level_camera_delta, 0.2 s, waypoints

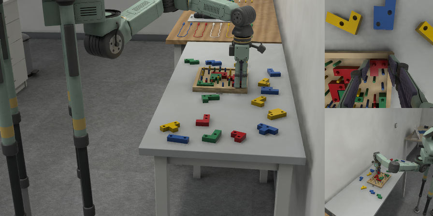R 282 622 1727, 0 100 0, -17 0 -99, 46. Base. Camera 662, -1 39 92, 100 2 0

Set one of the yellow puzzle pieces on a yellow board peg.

R501480499 B500500500
